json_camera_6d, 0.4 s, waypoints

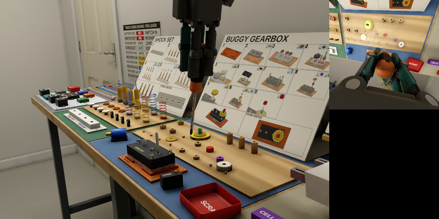R 64 -90 670, -2 91 42, 33 40 -86, 30. Camera 291, -6 -97 -24
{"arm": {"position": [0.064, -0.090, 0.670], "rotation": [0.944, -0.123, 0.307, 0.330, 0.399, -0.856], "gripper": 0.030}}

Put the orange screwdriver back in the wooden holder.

{"arm": {"position": [0.084, -0.087, 0.670], "rotation": [0.937, 0.217, -0.275, -0.346, 0.452, -0.822], "gripper": 0.021}}
